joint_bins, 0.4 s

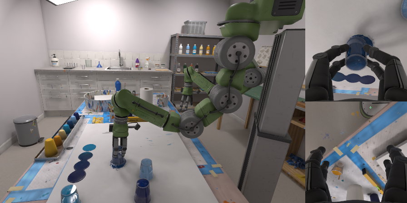R joints 18 -41 71 87 110 159 3, 359 -285 151, 0 0 -100, 0 100 0, 126, tips 18 -74 147, 18 74 147, -18 74 147, -18 -74 147. L joints 20 0 32 81 124 139 60, 483 361 94, 6 8 -100, -70 72 2, 28, tips 19 22 146, 18 -22 146, -18 -26 146, -18 26 146. Torso joints 729. Base. Camera 46 882 559, 44 -85 -31, -88 -47 3

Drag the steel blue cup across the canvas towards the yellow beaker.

128 128 128 128 128 128 128 255 128 128 128 128 128 128 128 128 128 128 128 128 102 149 119 110 132 121 134 26 128 127 128 128 128 128 128 128 128 128 128 128 128 128 128 128
